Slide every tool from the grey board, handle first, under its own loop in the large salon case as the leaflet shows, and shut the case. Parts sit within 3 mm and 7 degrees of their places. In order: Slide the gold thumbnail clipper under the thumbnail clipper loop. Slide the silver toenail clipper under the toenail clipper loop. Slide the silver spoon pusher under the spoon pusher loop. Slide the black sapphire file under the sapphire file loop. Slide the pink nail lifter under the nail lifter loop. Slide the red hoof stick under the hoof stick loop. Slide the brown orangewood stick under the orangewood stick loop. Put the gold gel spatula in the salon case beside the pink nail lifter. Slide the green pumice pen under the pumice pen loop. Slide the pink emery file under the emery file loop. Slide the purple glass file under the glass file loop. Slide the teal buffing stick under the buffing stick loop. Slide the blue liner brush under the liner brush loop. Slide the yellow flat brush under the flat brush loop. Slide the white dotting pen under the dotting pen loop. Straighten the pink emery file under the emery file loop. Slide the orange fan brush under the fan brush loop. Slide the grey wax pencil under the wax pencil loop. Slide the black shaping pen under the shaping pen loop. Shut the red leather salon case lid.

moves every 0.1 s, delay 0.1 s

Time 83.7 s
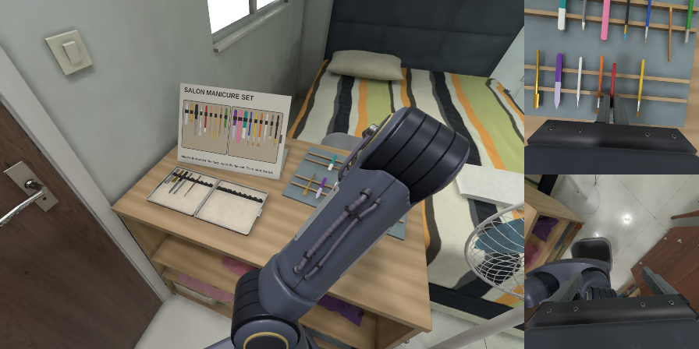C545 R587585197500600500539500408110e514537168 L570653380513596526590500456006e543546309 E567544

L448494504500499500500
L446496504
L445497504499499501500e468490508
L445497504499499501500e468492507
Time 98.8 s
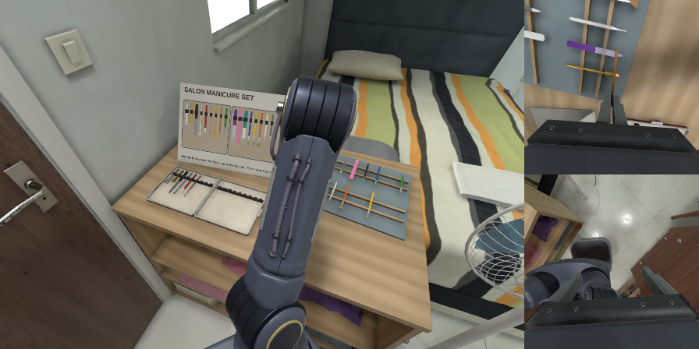C545 R587585197500600500539500408110e515537168 L524647394501600506471506404003e518543327 E567544

L444501491496473501500e491499502
L444501492496473501500e493501505
L444502492496473501500e494503508
L443502492497472502500e494505510
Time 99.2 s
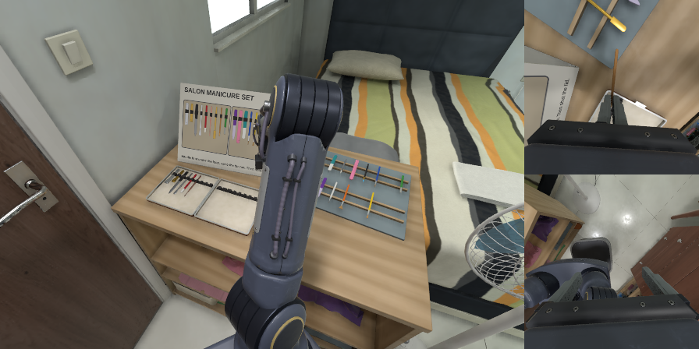C545 R587585197500600500539500408110e515537168 L501648391499600500510500401003e513543328 E567544

L445502491497473502500e495507512
L443503491497472503500
L444503492497473503500
L445504492497473503500
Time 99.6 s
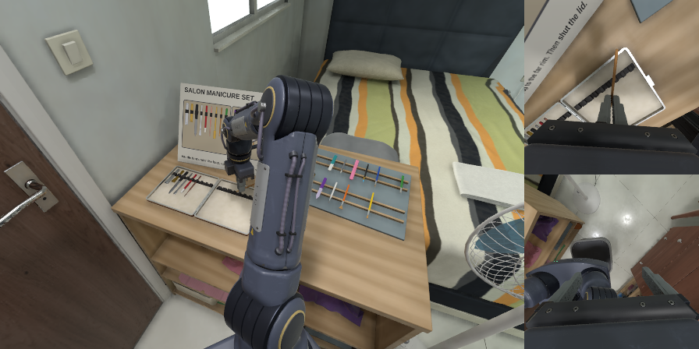C545 R587585197500600500539500408110e515537168 L478649387497600495547497412003e511545333 E567544

L444504492497473503500
L444505492498473504500
L445506492498473505500e490524526
L449507492498475505500e489526526
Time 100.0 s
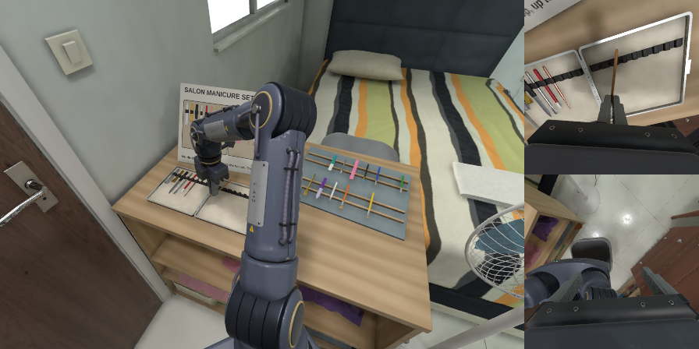C545 R587585197500600500539500408110e515537168 L455652384495599489578497437003e507552342 E567544

L457508493498479504500e487525523
L468510494499484503500e488520517
L479511496500490502500e491516513
L490512498500495501500
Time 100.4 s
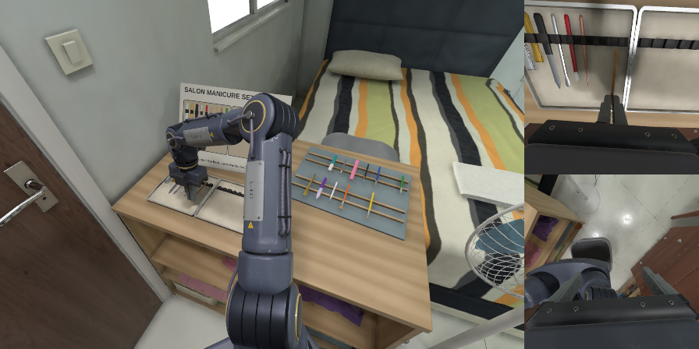C545 R587585197500600500539500408110e515537168 L439656382494599485592499461003e502562351 E567544

L496511499
L500507499
L500503499
hold
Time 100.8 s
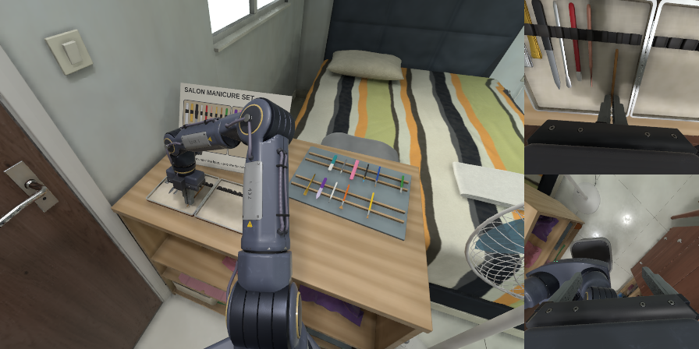C545 R587585197500600500539500408110e515537168 L438660381494599485593500463003e501566354 E567544

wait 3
L501498499
hold
L501499499
hold
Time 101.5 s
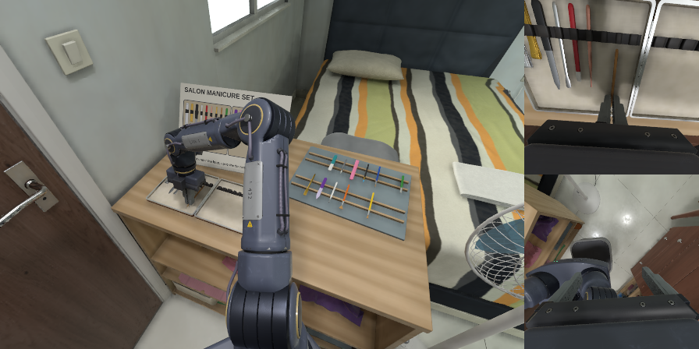C545 R587585197500600500539500408110e515537168 L438660382494599485593500463003e501566354 E567544

hold
L501501500
L502503500500499500500
L502502501
L501500502
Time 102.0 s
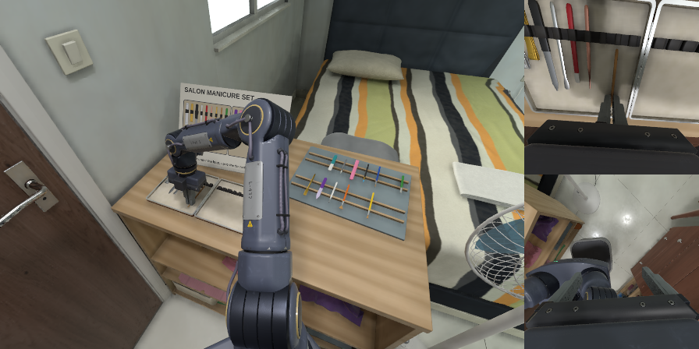C545 R587585197500600500539500408110e515537168 L438660382494599485593500464004e501566355 E567544

L502499503
L502499504
L504499508
L505499511
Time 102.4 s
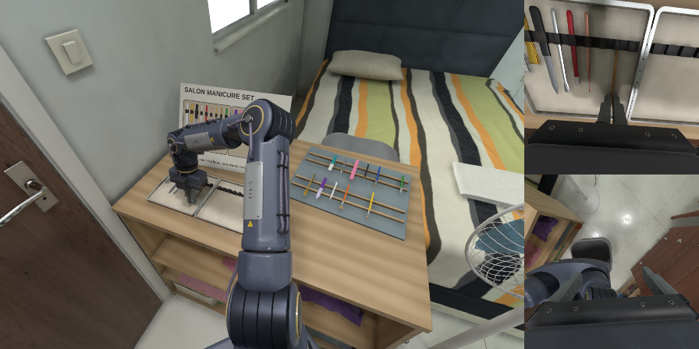C545 R587585197500600500539500408110e515537168 L439661384494599485593500464003e501567355 E567544

L506499513
L506499514
L506499513
L504499511501500500500
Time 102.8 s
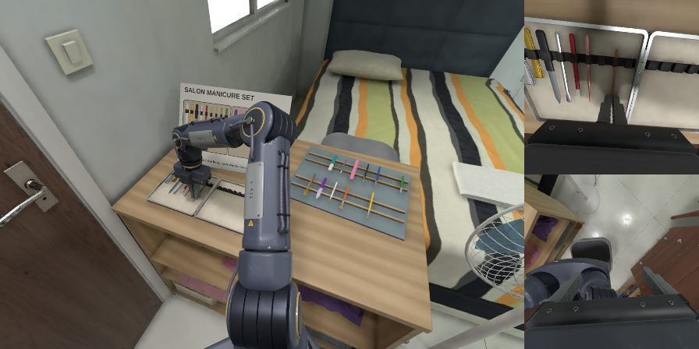C545 R587585197500600500539500408110e515537168 L441661389494599484593500464003e502569356 E567544

L503499506
L501499502
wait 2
L500499499500500500510
L500499499500500500505
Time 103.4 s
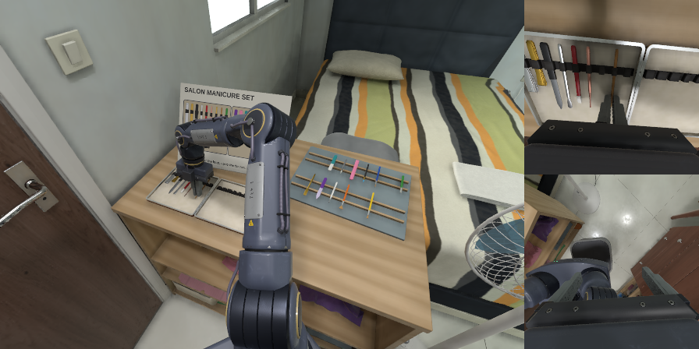C545 R587585197500600500539500408110e515537168 L442661392494599485593500464003e502570357 E567544

hold
hold
hold
hold
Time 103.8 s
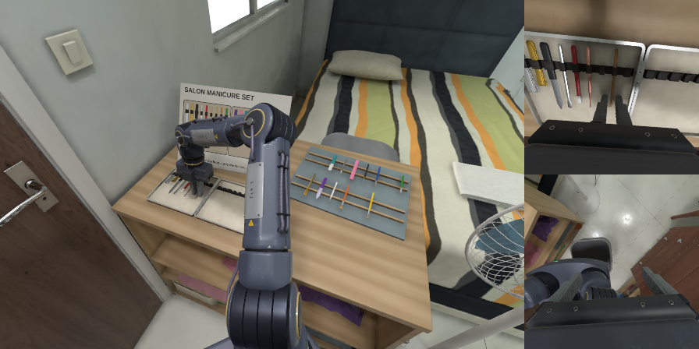C545 R587585197500600500539500408110e515537168 L442661392494599485593500464013e502570357 E567544

L500498499
L500494499
L502488499
L510485499502500499500
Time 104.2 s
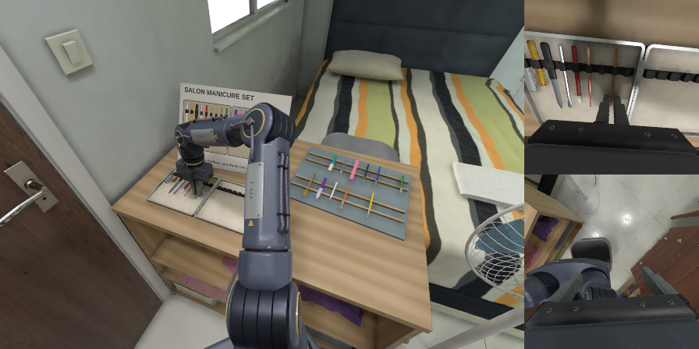C545 R587585197500600500539500408110e515537168 L442660392494599485593500464007e502570357 E567544

L521485499503500499500
L536486500504501498500
L548488501506501497500e523475478
L555490501507502497500e524475475
